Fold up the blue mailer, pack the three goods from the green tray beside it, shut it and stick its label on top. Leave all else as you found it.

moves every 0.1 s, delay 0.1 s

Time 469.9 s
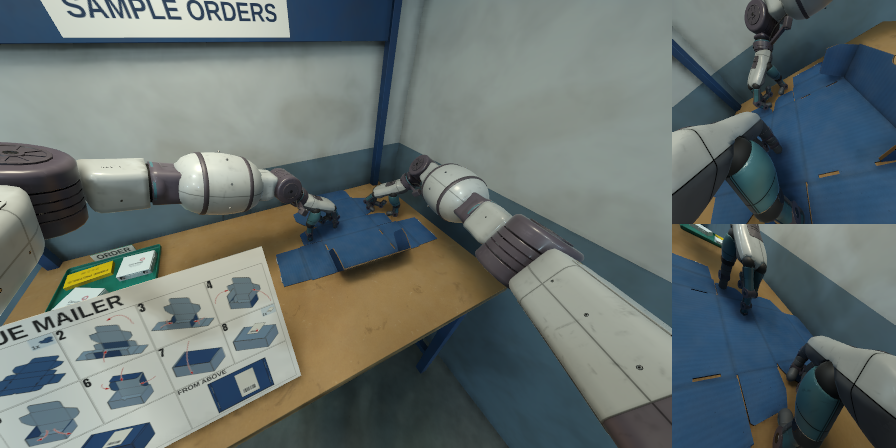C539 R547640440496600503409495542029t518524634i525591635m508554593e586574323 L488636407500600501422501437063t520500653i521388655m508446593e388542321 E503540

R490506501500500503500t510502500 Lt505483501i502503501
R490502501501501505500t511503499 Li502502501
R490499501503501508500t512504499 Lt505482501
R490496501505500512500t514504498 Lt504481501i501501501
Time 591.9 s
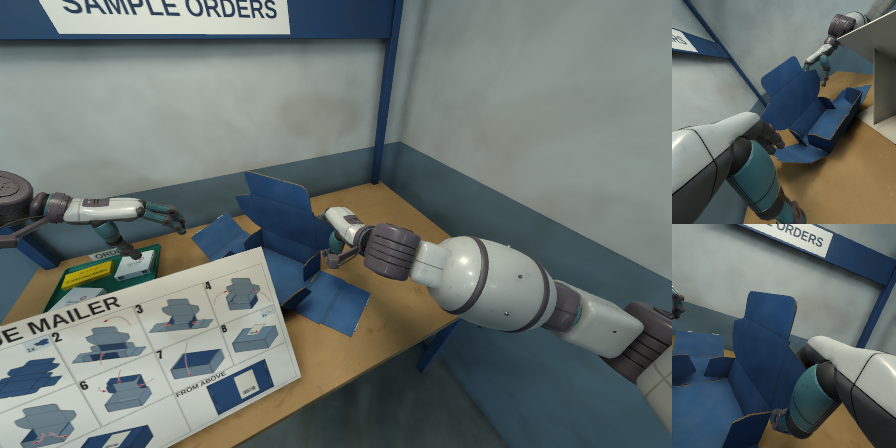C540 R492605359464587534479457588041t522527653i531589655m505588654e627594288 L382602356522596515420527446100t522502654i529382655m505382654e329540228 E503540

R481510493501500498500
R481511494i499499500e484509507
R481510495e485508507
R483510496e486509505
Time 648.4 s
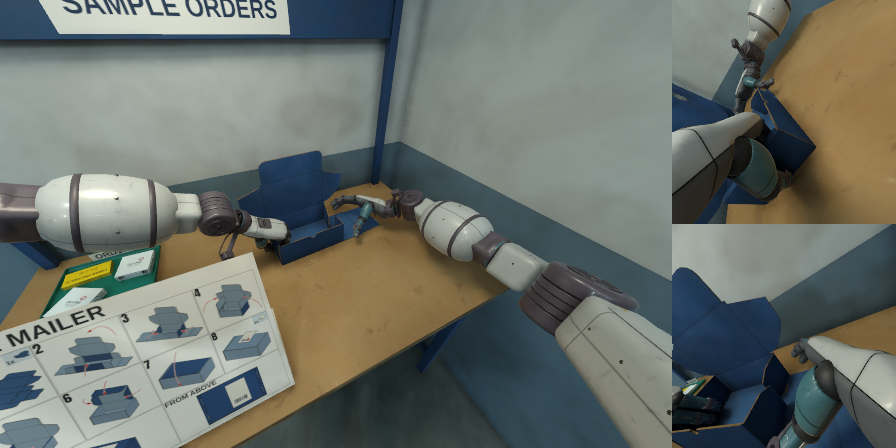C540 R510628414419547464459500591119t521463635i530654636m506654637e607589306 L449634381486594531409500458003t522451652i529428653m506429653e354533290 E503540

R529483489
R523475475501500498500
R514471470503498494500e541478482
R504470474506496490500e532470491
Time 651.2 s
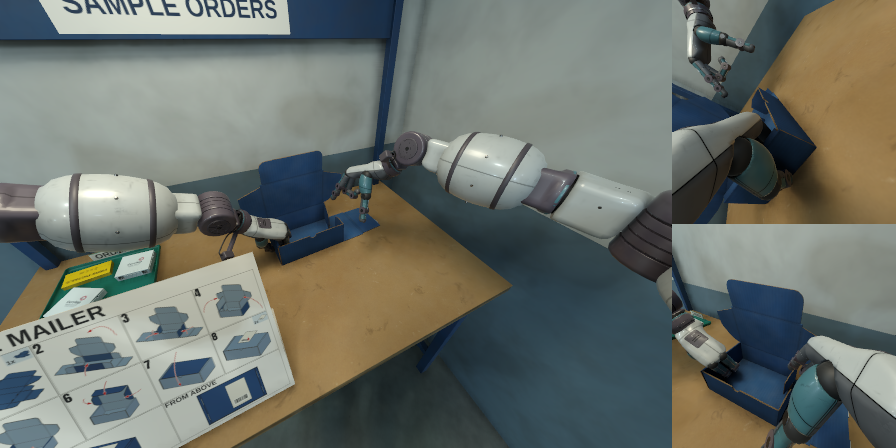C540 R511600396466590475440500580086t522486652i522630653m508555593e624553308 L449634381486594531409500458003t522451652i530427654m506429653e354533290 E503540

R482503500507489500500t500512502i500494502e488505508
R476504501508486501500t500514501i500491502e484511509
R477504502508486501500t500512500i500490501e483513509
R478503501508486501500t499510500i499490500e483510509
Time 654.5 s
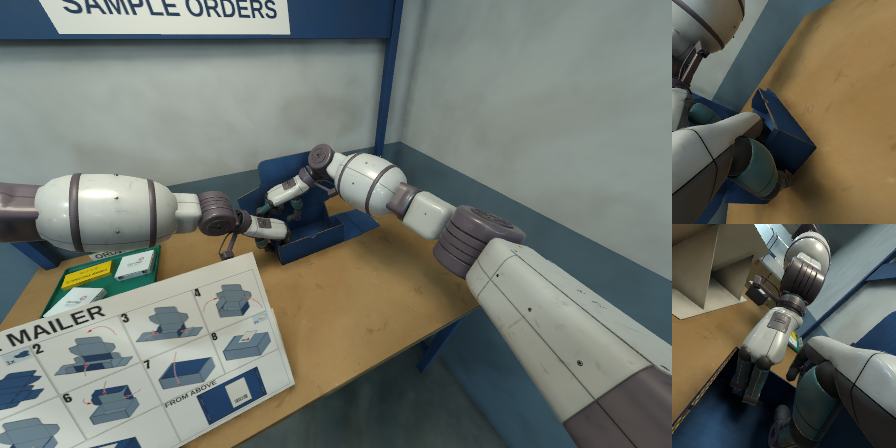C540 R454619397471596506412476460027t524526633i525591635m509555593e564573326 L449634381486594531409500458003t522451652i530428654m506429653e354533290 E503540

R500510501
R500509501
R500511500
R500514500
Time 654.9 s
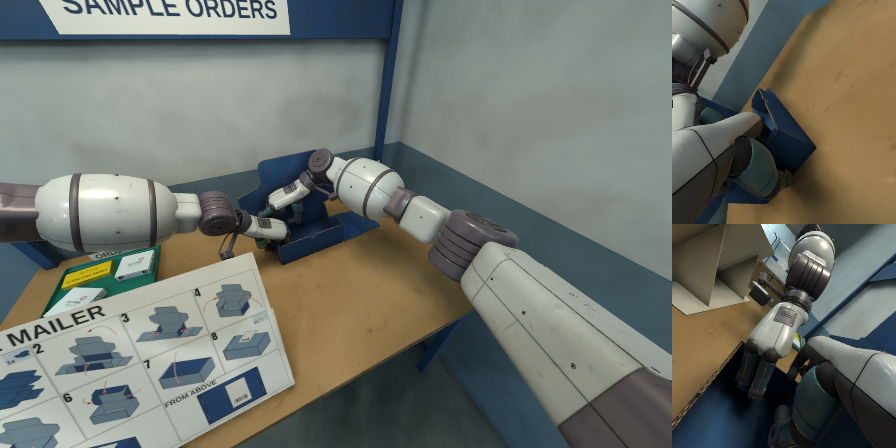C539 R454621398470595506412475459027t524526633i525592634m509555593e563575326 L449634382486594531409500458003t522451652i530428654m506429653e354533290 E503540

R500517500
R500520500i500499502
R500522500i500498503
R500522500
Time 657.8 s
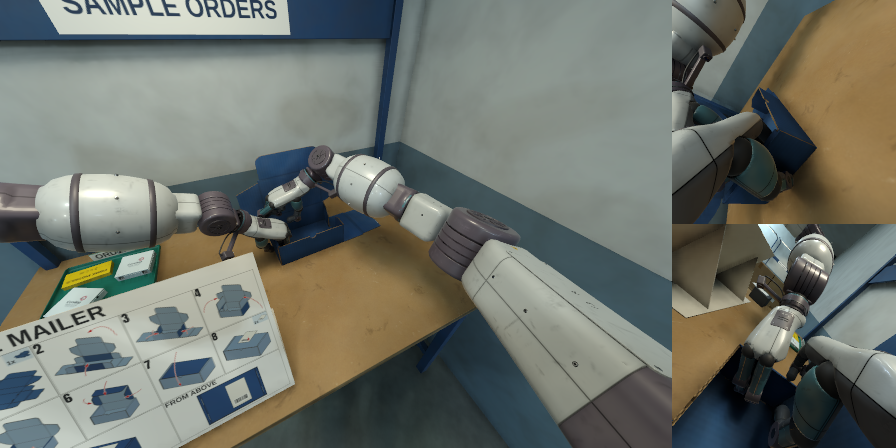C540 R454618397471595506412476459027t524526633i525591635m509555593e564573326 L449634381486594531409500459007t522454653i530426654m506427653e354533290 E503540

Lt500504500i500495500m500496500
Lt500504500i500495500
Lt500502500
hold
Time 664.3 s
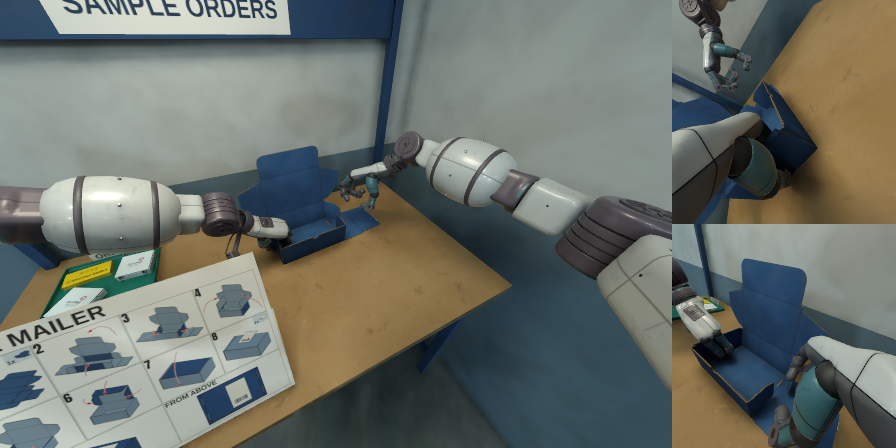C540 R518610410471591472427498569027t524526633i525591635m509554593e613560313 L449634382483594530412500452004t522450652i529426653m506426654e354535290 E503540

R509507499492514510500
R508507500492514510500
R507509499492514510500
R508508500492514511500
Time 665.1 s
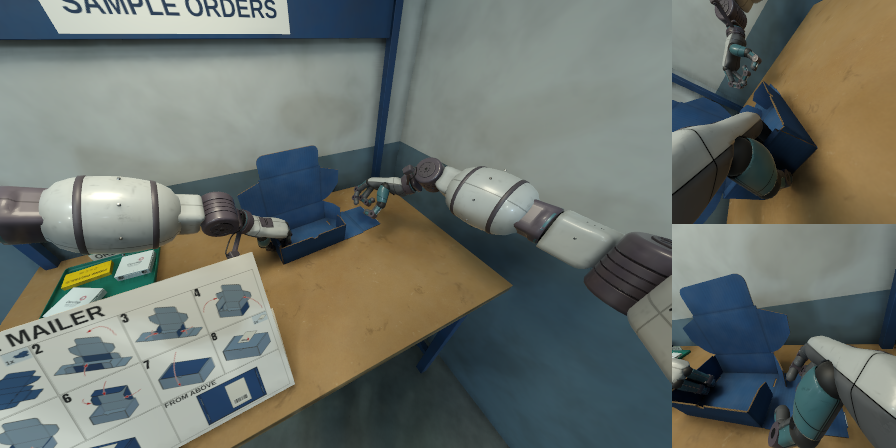C540 R523614409437572470457500590027t524526633i525591635m509554593e624570303 L449634382483594530412500452004t522450652i529426653m506426654e354535290 E503540

hold
hold
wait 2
L500499499
hold
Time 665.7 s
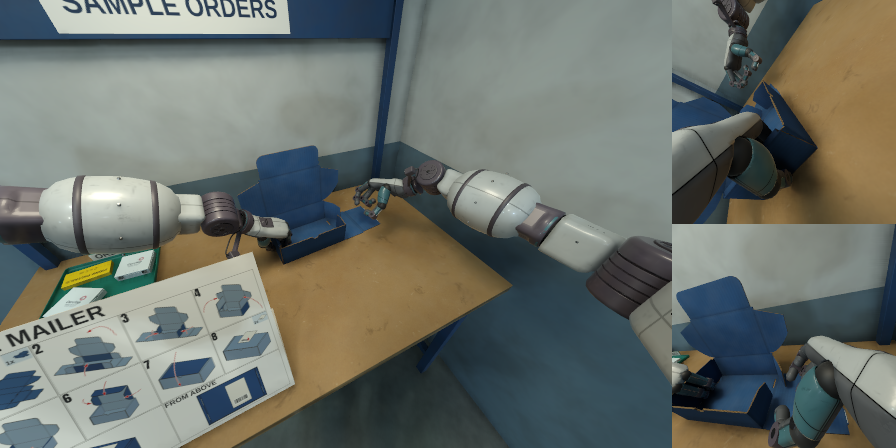C540 R523614409437572470458500591027t524526633i525591635m509554593e624571303 L449634382483594530412500452004t522450652i529426653m506426654e354535290 E503540

hold
hold
Rt500498502i500503502
Rt500487511i499519505m499506513
Rt500466516i501542505m497534540
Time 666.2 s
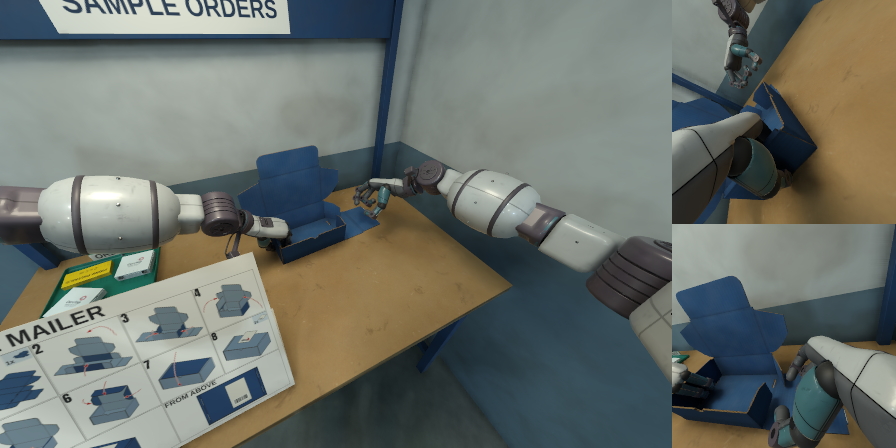C540 R523614409437572470457500591033t524522637i524597638m509555596e624571303 L449634382483594530412500452004t522450652i529426653m506426654e354535290 E503540

Rt498447506i504552498m497573543
Rt495446489i506547490m498593524
Rt496463482i505529490m500573500
Rt499483487
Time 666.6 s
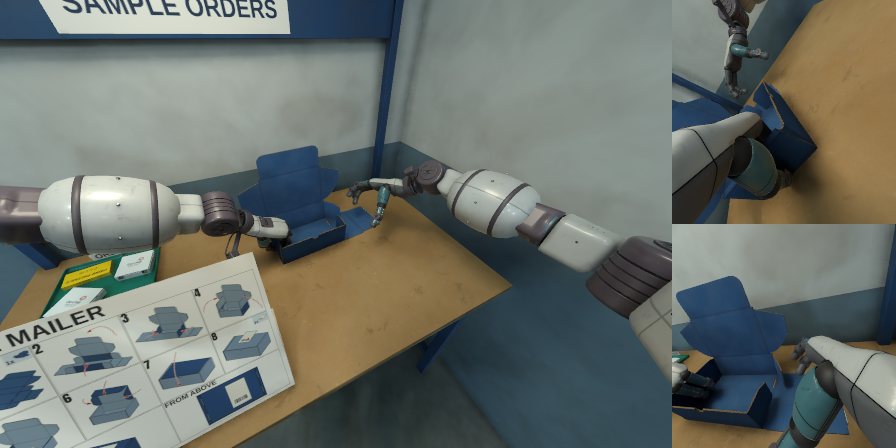C540 R523614409437572470457500590119t520463638i529656633m505646637e624571303 L449634382483594530412500452004t522450652i529426653m506426654e354535290 E503540

Ri501504498m500514494
Rt501498497 Lt500484494m500509496
hold
hold
R499502502500500501500
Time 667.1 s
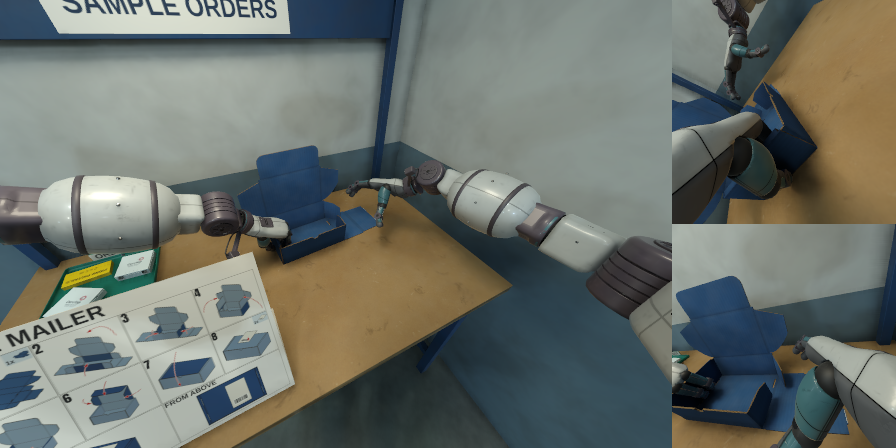C540 R523614409437572470457500591119t521456630i530660631m506660632e624571303 L449634382483594530412500452004t522450652i529426653m506426654e354535290 E503540

R495513511497499506500
R490526520493498513500e463530514
R484534523492497516500e450536517
R478532519493498516500e449533516
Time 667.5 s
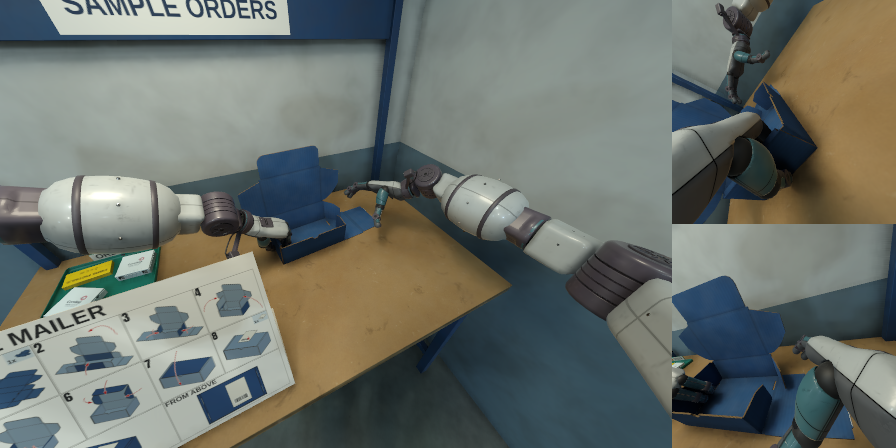C539 R520621414430562465455500590119t521456630i530660631m506660632e611581308 L449634382483594530412500452004t522450652i529426653m506426654e354535290 E503540

R470525507494499512500
R466516495496500508500
R467507488498500504500 Lt500482493
R471504487 Lt500484494
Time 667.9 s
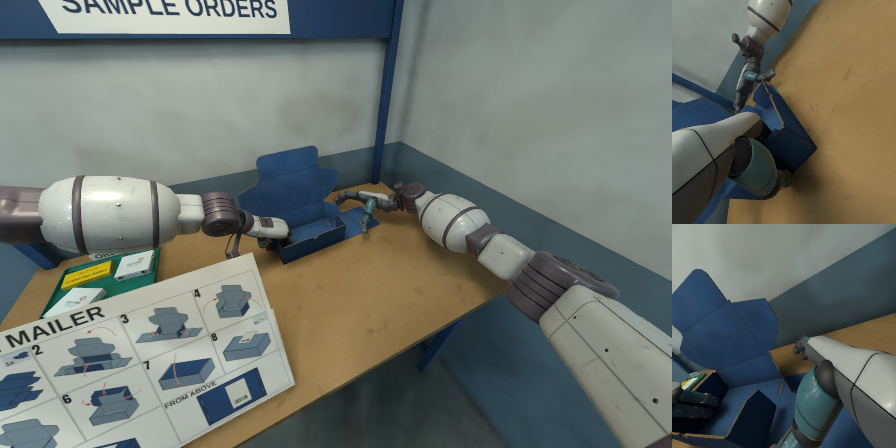C540 R507629416422548459453500589119t521456630i530660631m505660632e599590310 L449634382483594530412500452004t522450652i529426653m506426654e354535290 E503540

R473502487e502505497
R475501487e503503497
R484500491e502502498
Re501501499
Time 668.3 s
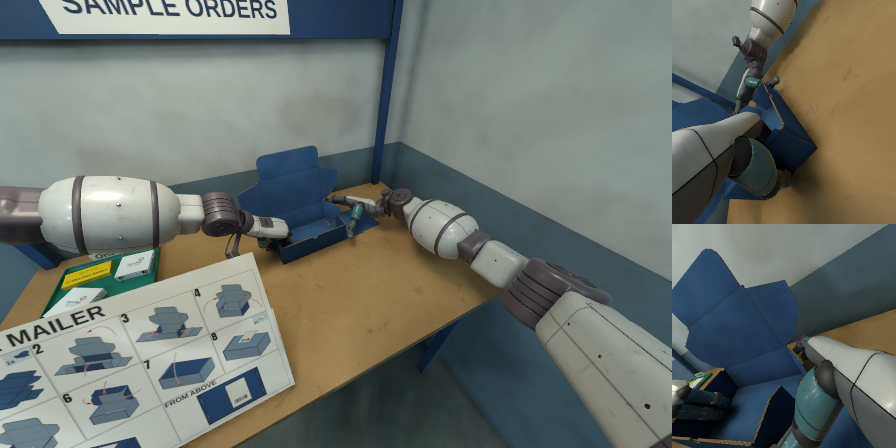C540 R497630410422547459454500589119t520455630i530660631m505660632e600591309 L449634382483594530412500452004t521451652i529426653m506427654e354535290 E503540

R498501499 Lt500480492i500509497m501509496
Rt502500500 Lt501477490i500511496m501510495
Ri500497502m500498502 Lt501481493i500509497m500508496
R498501500i500494506m500495505 Lt500494498i500503499m500503499
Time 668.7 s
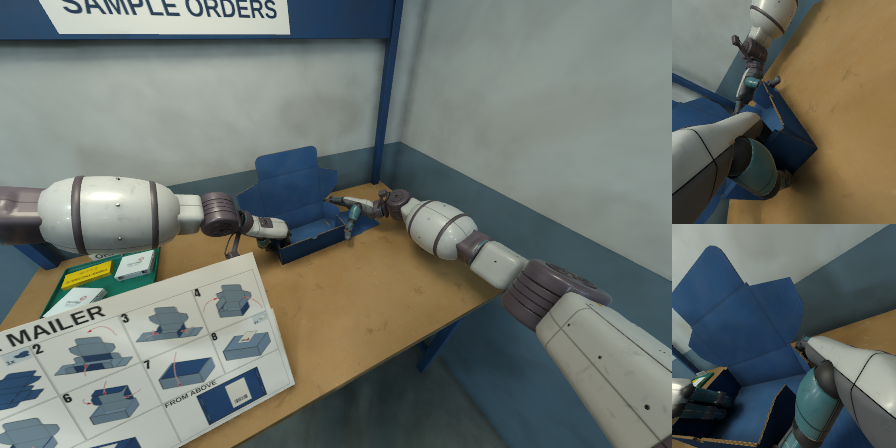C540 R496630410422547459453500588119t520455630i530660631m505660632e599591309 L449634382483594530412500452004t521451652i530426653m506427654e354535290 E503540

R498501501i500491508m500492508 Lt500501500i500499500m500499500
Ri500489509m500490509 Lm500499500
Ri500499500m500489509 Lt500500499i500498500m500498500
R499500499500501500500m500489509 Lt500499499
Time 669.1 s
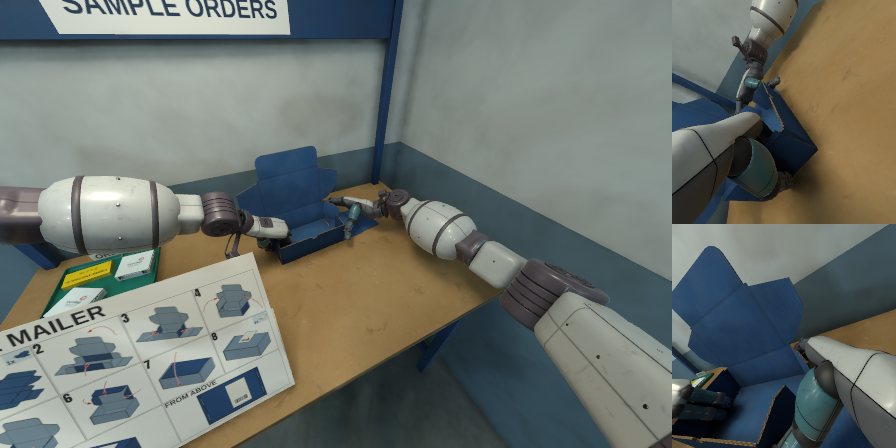C540 R496630411422547459453500588119t521455630i530652638m506651641e599591309 L449634382483594530412500452009t521455653i530425653m506426654e354535290 E503540

Rt500505503i500496501m500501498 Lt500499499i500498500m500498500
Ri500495503 Li500498500
Rt500506504i500494504m500502496
Rt501505504i500496504 Lt501496499
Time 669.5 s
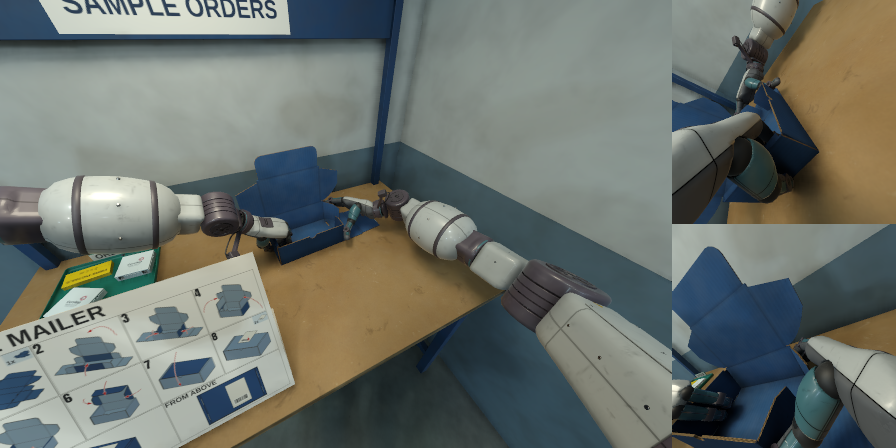C540 R496630410422547459454500589119t521458631i530650638m505649641e600591309 L449634382483594530412500452014t521457653i530422653m506423654e354535290 E503540

R499501501i500495504m500499501 Lt501495499
Rt501505504i500494504m500498502
Rt501506504i499493504m500497502 Lt501494499i500501500
Rt500508505i499492504m500496502 Lt501493498
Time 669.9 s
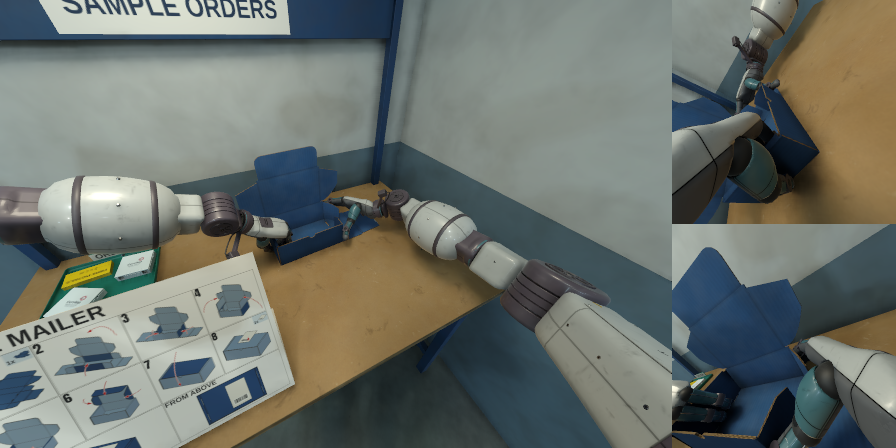C540 R496630411422547459454500589119t521461634i530648641m505648642e599591309 L449634382483594530412500452014t521457653i530422653m506423654e354535290 E503540

R498501500t500508505i499492504m500496502
Rt501508505i500492504 Lt501492498
Rt501507504m500497501
Rt501504503i500496502m500499501 Lt501492498
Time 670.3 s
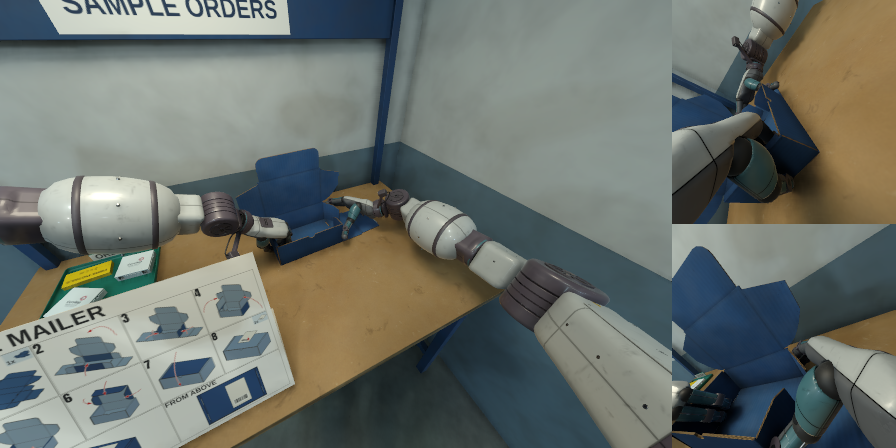C540 R496630411422547459454500589119t520465637i530644644m506643644e599591309 L449634382483594530412500452014t521457653i530422653m506423654e354535290 E503540

Rt501500500i499500500m500501500 Lt501491498i500501500
Lt501491497
Lt501490497
Ri500498501
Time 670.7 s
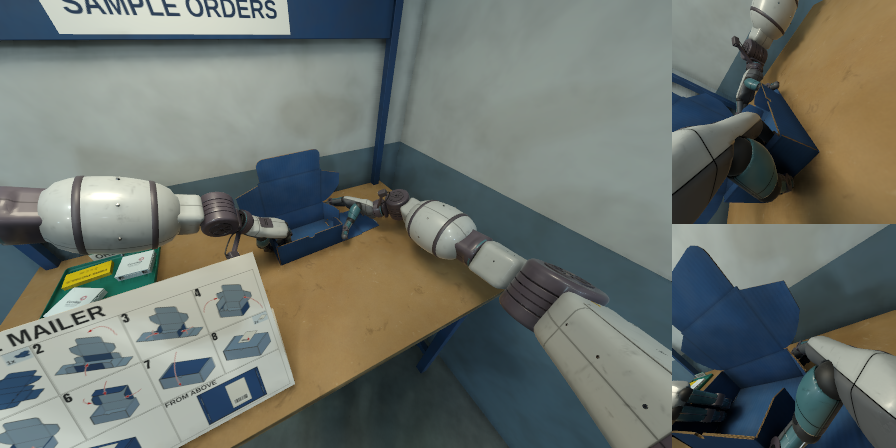C540 R496630411422547459454500589119t520464636i530645643m506644645e599591309 L449634382483594530412500452013t521456653i530423653m506423654e354535290 E503540

Lt501490497
Li499501499
hold
Ri500498501 Lt501497499i500496501
R497501497t500501500i500499500 Li501497501
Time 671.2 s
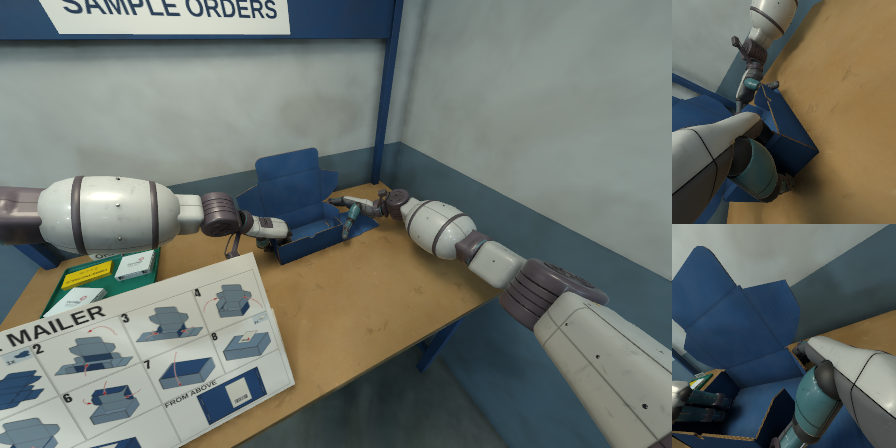C540 R496630411422547459454500589119t520464636i530645643m506644645e599591309 L449634382483594530412500452013t521456653i529422653m506423654e354535290 E503540

R497501494500501500500t500500499i500501500 L501499501t501492498i501501501m500502500
R497501493500502500500t500499499i500501499m500501499 L500500501500499500500t502484495i500507498m500504498
R497501493t500499499 Lt502479493i500510497m500505498
Rt501499499i500500499m500502498 Lt502482494i500506498
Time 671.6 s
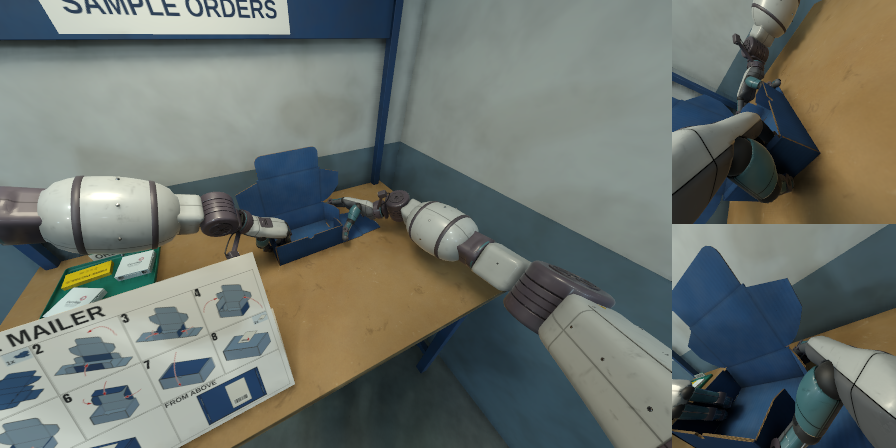C540 R496630409421547460455500589119t519461634i529648641m505645644e601592308 L448634382483594529413499451008t521455652i530426652m506426653e354535290 E503540

R496501497t501498499i501502498m500504497 Lt502485496i500502500m500502500
Rt502498499 Lt502488496
Ri501502498 Lt502490497i500499500
Ri500501499 L502499500t502493498i500498501m501500500
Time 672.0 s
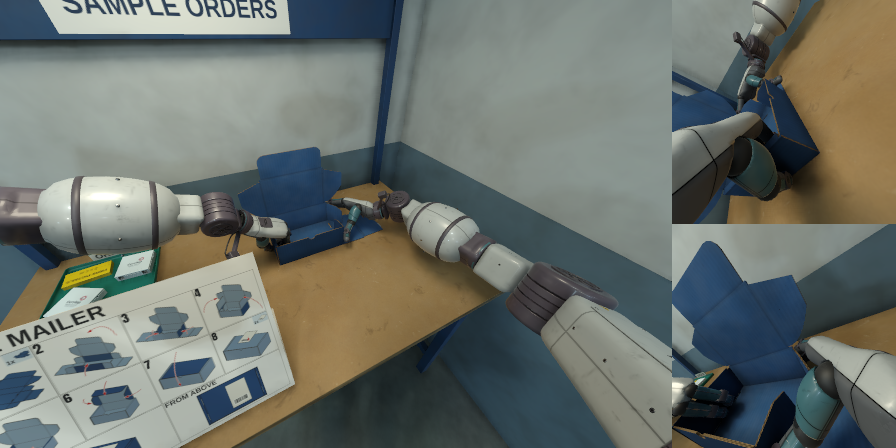C540 R496630409421547460454500589119t519457631i530650639m505648641e601592308 L448634382483594529413500451006t521453652i530427653m506426653e354535290 E503540

Lt501496499i500496501
Rt503503502i500500501m500500502 Lt501499499i500496501m500499500
Rt503506505i500496504m500496504 Lt501499500i500496501
R497500500t502509509i500493506m500493506 Lm500499501
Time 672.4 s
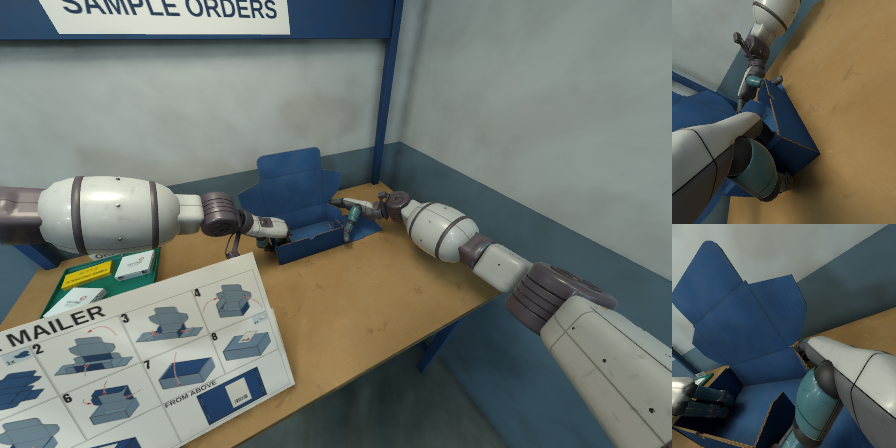C540 R496630409421547460454500589119t520458632i530650640m505648643e601592308 L449634382483594530413500451013t521456653i530422654m506424654e354535290 E503540

R497500501t502512510i500490508m500493505 Lt502494498i500499500
Rt502508508i500501499 Lt502491498i500501500m500501500
R496501500t502501499m500496503 Lt502492498
R496501500t502503502i499495502m500499500 Lt502491498i500502500
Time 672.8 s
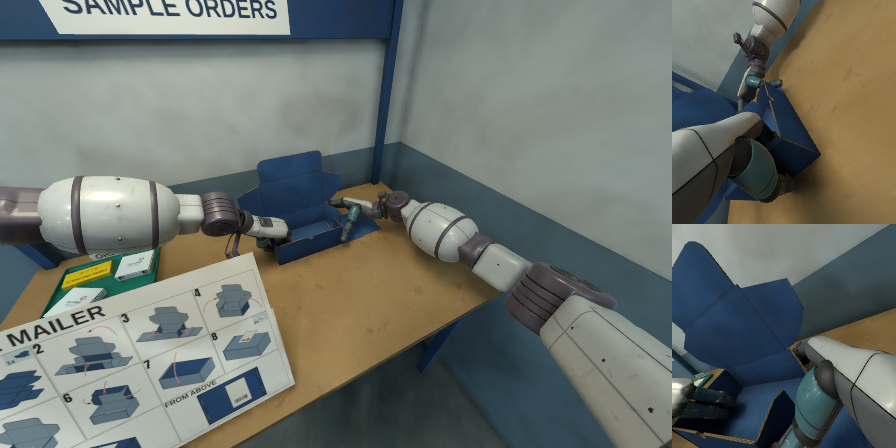C540 R495630409421547460455500589119t520462638i530648642m506641648e601592308 L448634382483594530413500451014t521457653i530422654m506424654e354535290 E503540

R496501501i500491504 Lt502492498
Rt502507505i500492505 Lt502493498i500500499
Ri500496502 Lt502494498i500499500m500500499
Ri500497502 Li500498500
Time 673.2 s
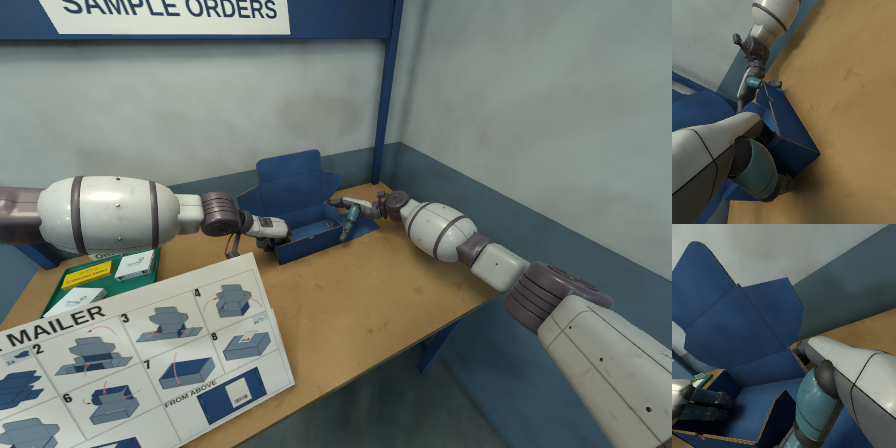C540 R495630410421547460455500589119t519466640i530644644m506641647e600592308 L448634382483594530413500451014t521457653i530423653m506424654e354535290 E503540

Rt502500499 Lt501492498i500499500
Lt502489497i500502500m500502500
Ri500494503m500499500 Lt502484495i500506498m500504499
Lt502484495i500506498
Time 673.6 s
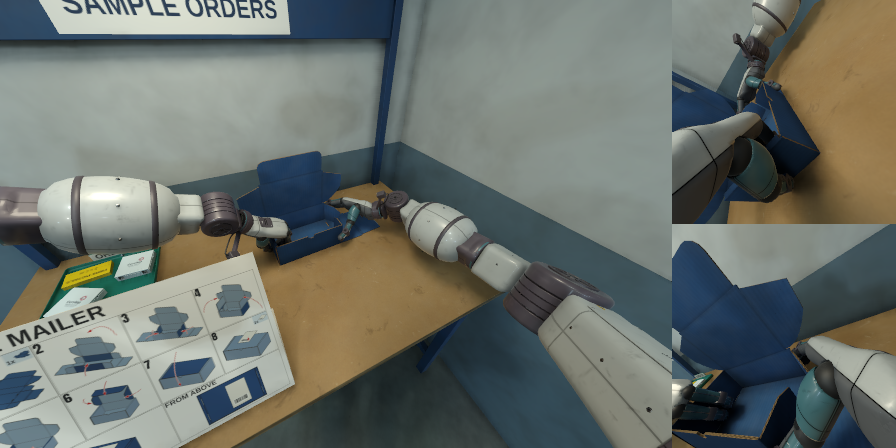C540 R495630409421547460455500589119t520470642i530645644m506641647e600592308 L448634382483594530413500451012t521456653i530424653m506424654e354535290 E503540

Rt501497498i500492503m500497500 Lt502486496i500503499
Rt503502501i500491504m500495502 Lt501488497
Rt503504502i500491504 Lt501490497i500499501
Ri499489505 Lt501491497m500500501
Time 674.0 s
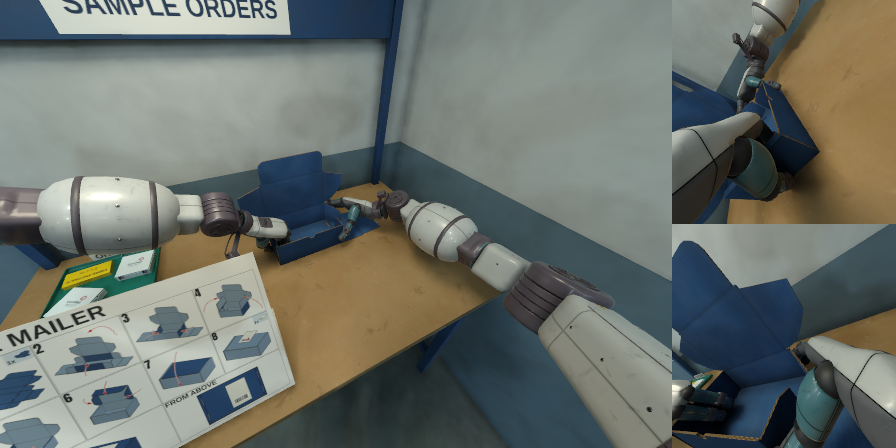C540 R495630410421547460455500589119t520470642i530643645m506640648e601592308 L448634382483594529413499451008t522454653i530426653m506426653e354535290 E503540

Lt502487496i500502500m500501500
Rt502502502i499488505m500495502 Lt503477491i500509497m500505498
Lt504469487i500514495m500508497
Rt501503502i500487506m500494502
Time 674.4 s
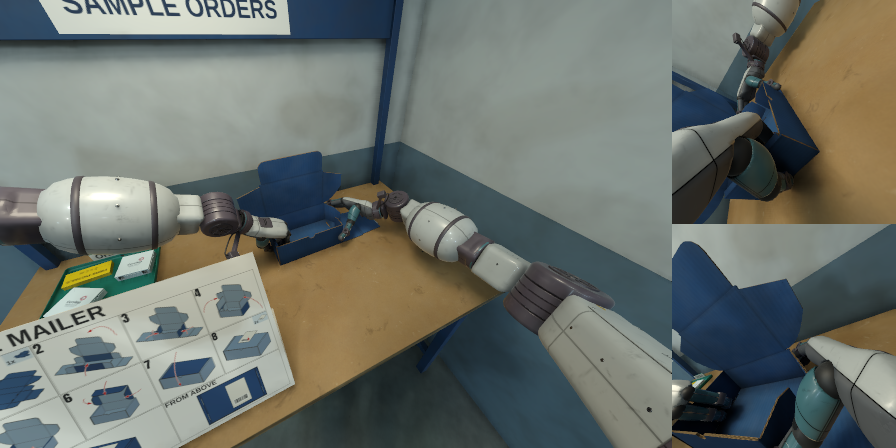C540 R495630410421547461455499589119t520471643i530643645m506640648e601592308 L448634382483594529413499451004t522453652i530429652m506428653e354535290 E503540

Lt504470487m501507498
R496501496500502500500t501503501i500485506m500493502 L503499501500501500500
R497501494 L502499500500502500500m501507497
R498501492499504500500t502504501i499482506m500492502 L502499500500504500500
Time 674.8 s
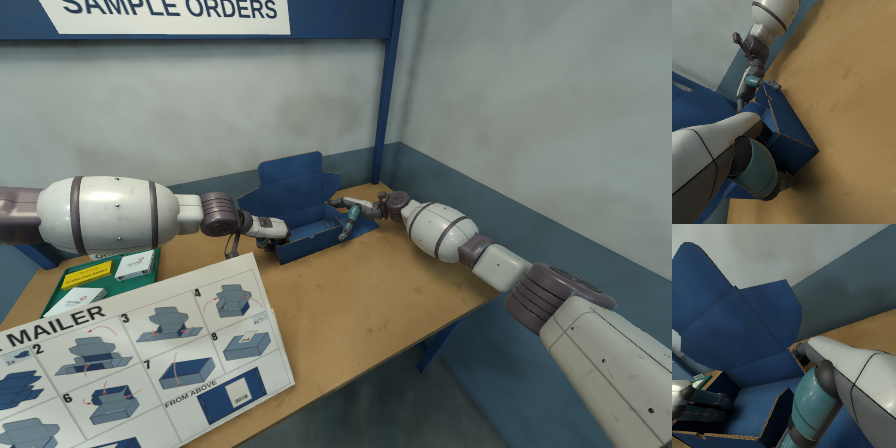C540 R496630409420547462456499590119t519473644i530643645m506640649e602592307 L448634382483594530412499452004t522452652i530429652m506428653e354535289 E503540

R499501490499505500500e518497491 L502499500500505499500
R501502487500506499500t502505502i499482506m500491502 L502499500500506499500
R501501485500507499500 L502499500500507500500
R502501483499508500500t501505502i499481507m500490502 L502499500500507500500
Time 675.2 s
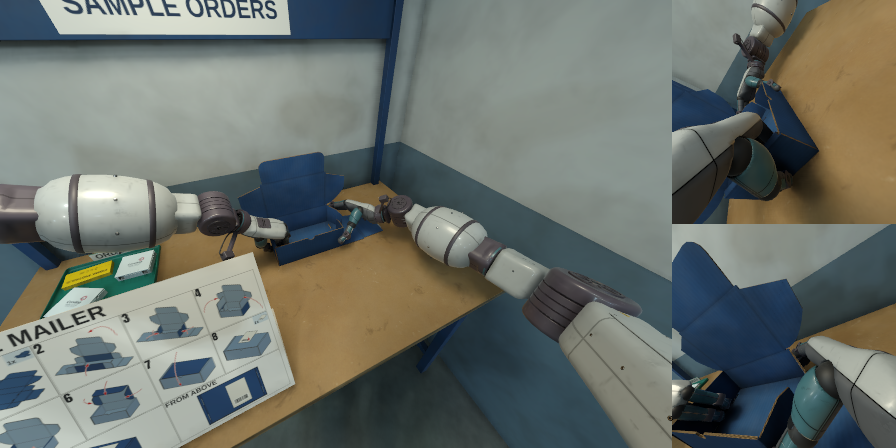C540 R497630405418547468463499593119t520473644i530642645m506640649e610592303 L448634382485594531409499459004t522453652i530429652m506428653e354533289 E503540

R502501483499509500500 L502499500500508500500e500502500
R501502483499508500500t501507503i499480507m499489502 L502500500500508500500
R500502484499507500500 L502500499500507499500
R500502486499506500500t501508503i499478507m499488502 L503499500500506499500
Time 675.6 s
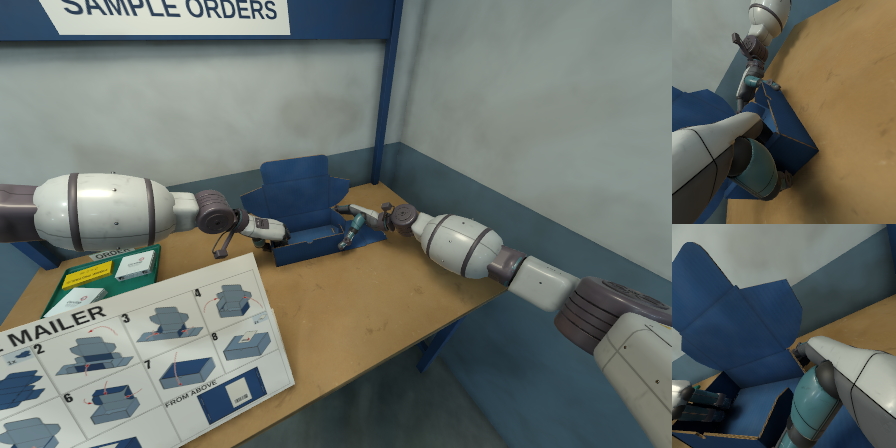C540 R499630400415547477473499596119t519473644i530642646m506639649e620590297 L448634381489594532405499469004t522453652i530429652m506428653e353533289 E503540

R499501488499505500500 L503499500500505499500
R498501491499504500500t501510503i499477507 L503499501500504500500
R497502494
Rt501511504i500476508m500487503
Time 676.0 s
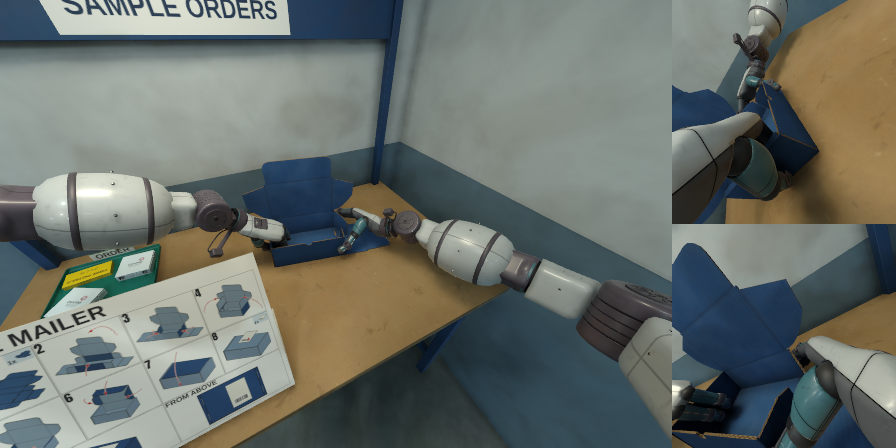C540 R500630397413546481479499598119t520474644i530641646m505639649e624588295 L448634381490594533403499474004t522453652i530429652m506428653e353534289 E503540

R496502498500500499500 L503500500
Rt500512505i500475508m500486503
hold
R495501498t505508504i500484506m500491502
Rt500503501i500497501m500498500
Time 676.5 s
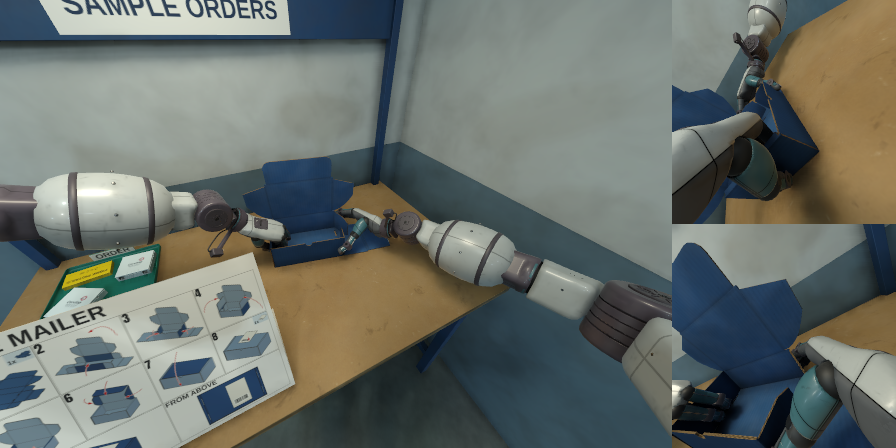C540 R501630397413547482479499598119t520472644i530641646m506638649e625588295 L448634381490594533403499474004t522453652i530429652m506428653e353534289 E503540

Rt500501500i500501500m500501500
Rt498500499i500500499m500501499
Rt501499499i500499500m500500499
Rt501498499m500500499
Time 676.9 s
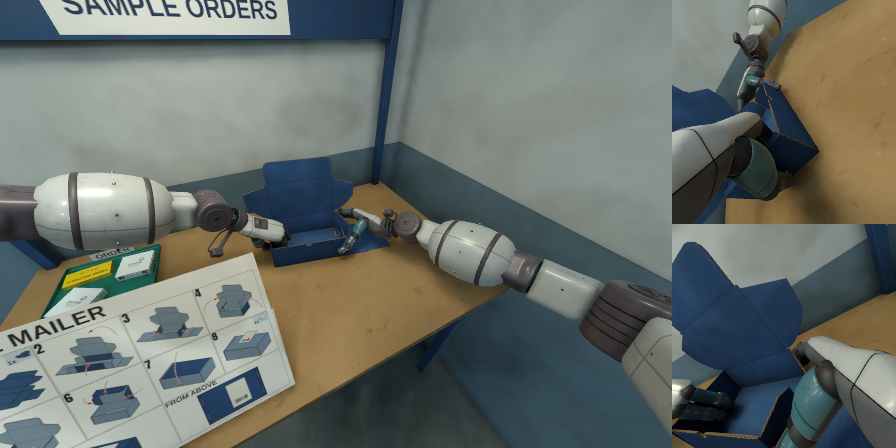C540 R500630397414547481479499598119t519472644i530645644m506642648e624588295 L448635381490594533403499474004t522452652i530429652m506428653e353534289 E503540

Rt500496498i500501499m500502498
Rt499493496i500505495m500508493
Rt499490489i500510490m500508491
Rt502494491i500510490m500511491
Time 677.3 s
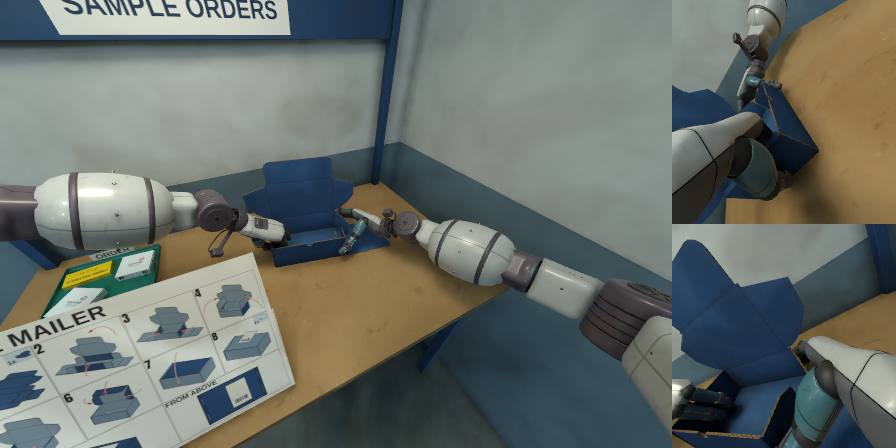C540 R500630396414547481479500598119t518466640i530649640m506647643e624587295 L448634381491594533403500474004t522452652i530428653m506428653e353534289 E503540

Rt505500495i500508492m500506496
Rt506503498i500501499m500504498
Rt505499498i500500501
Rt503497498i500497504m500499500
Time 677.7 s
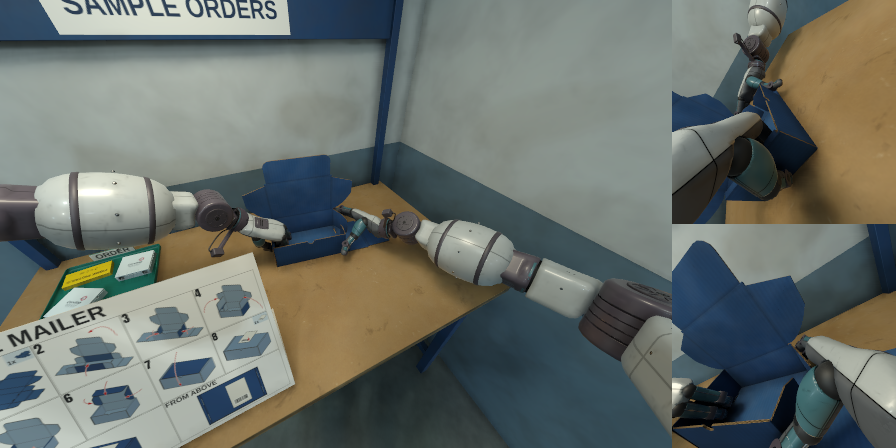C540 R500630396414547481478500598119t518464635i530657632m506656636e624588295 L448634381491594533403500474003t522451652i530427653m506428653e353534289 E503540

Rt503499500i500500499m500497501 Lt503471487i499513495
Rt502506505i500497501m500495502
R503499500t501513509i500494502m500494502
R515498503t501514509m500494502
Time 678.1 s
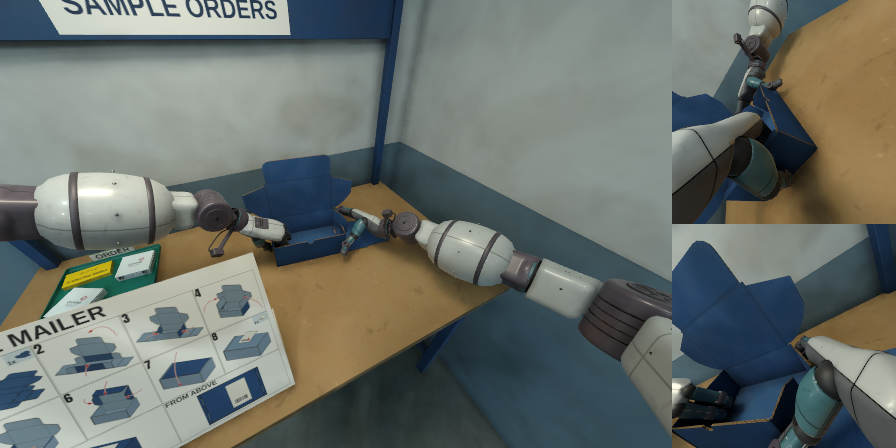C540 R500630396414547481479499598119t520463635i530656633m506655637e625588295 L448634381491594533403500474003t522451652i530427653m506428653e353534289 E503540

R528498506t500511506
R537497508t500507504i500495503m500495503e513500489
R537497507t501501501m500500501
R536495506t501499500i500500501
